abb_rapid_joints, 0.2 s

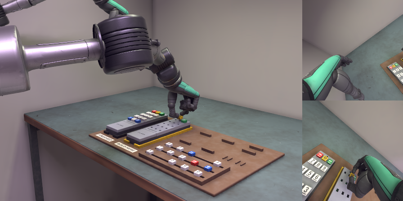R joints 109 26 -112 66 74 -49 54, 720 -138 44, 0 1 -100, 100 -3 0, 3, tips 18 32 108, 19 57 108, 7 45 65, -10 42 57, -22 41 52. L joints 116 24 -80 61 71 -80 37, 701 126 280, 0 0 -100, -100 0 0, 96, tips 15 12 123, 21 -106 124, 4 -106 125, -13 -107 122, -28 -104 102. Torso joints 180. Base. Camera -55 -800 378, 67 69 -26, 71 -70 -1
T_ROB_R: MoveAbsJ [108.9,25.7,-111.8,66.2,74.0,-49.1,53.9], vmax, fine, tool0;
T_ROB_R: g_MoveTo 3.4;
T_ROB_R: Set_thumb [17.9,32.3,107.6];
T_ROB_R: Set_index [18.5,56.7,108.0];
T_ROB_R: Set_middle [6.7,44.8,64.8];
T_ROB_R: Set_ring [-10.2,42.0,57.1];
T_ROB_R: Set_little [-21.6,40.8,52.3];
T_ROB_L: MoveAbsJ [115.8,23.8,-80.1,61.1,71.4,-80.1,37.1], vmax, fine, tool0;
T_ROB_L: g_MoveTo 96.0;
T_ROB_L: Set_thumb [15.1,12.0,123.1];
T_ROB_L: Set_index [21.1,-105.7,124.2];
T_ROB_L: Set_middle [4.0,-106.3,125.3];
T_ROB_L: Set_ring [-12.5,-106.9,121.6];
T_ROB_L: Set_little [-28.1,-104.5,102.2];
Set_torso [179.7];
Set_base [0.0,0.0,0.0];

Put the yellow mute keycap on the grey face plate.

T_ROB_R: MoveAbsJ [108.6,24.9,-111.6,65.2,74.2,-49.1,53.6], vmax, fine, tool0;
T_ROB_R: g_MoveTo 0.4;
T_ROB_R: Set_thumb [17.9,35.1,105.7];
T_ROB_R: Set_index [19.5,51.6,105.3];
T_ROB_R: Set_middle [6.7,44.9,64.9];
T_ROB_R: Set_ring [-10.3,42.2,56.7];
T_ROB_R: Set_little [-21.2,40.8,52.3];
Set_base [0.1,0.1,0.0];
